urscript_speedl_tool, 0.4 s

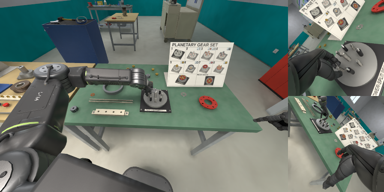R 409 303 119, 0 100 0, -34 0 94, 60, tips 13 -10 103, 13 89 104, 5 37 64, -8 33 59, -18 32 54. L 27 427 414, 1 100 0, -46 1 -89, 15, tips 12 -25 105, 20 -53 106, 5 -53 105, -8 -34 55, -18 -32 50. Base. Head 16 47. Camera 494, 0 74 68, 100 0 0

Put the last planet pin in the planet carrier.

speedl(in_tool([0.001, 0.011, 0.001, 0.00, 0.00, 0.00]), a=5) # right
rq_move(84) # right
set_thumb([0.000, 0.021, 0.001]) # right
set_index([-0.002, -0.023, -0.002]) # right
set_middle([0.000, 0.001, -0.003]) # right
set_ring([0.000, 0.003, -0.008]) # right
set_little([0.001, 0.003, -0.007]) # right
speedl(in_tool([0.001, 0.000, -0.009, 0.00, 0.00, 0.00]), a=5) # left
rq_move(203) # left
set_thumb([0.000, 0.000, 0.000]) # left
set_index([0.000, 0.000, 0.000]) # left
set_middle([0.000, 0.000, 0.000]) # left
set_ring([0.000, 0.000, 0.000]) # left
set_little([0.000, 0.000, 0.000]) # left
set_base([0.000, 0.000, 0.000])
set_head([0.00, 0.00])
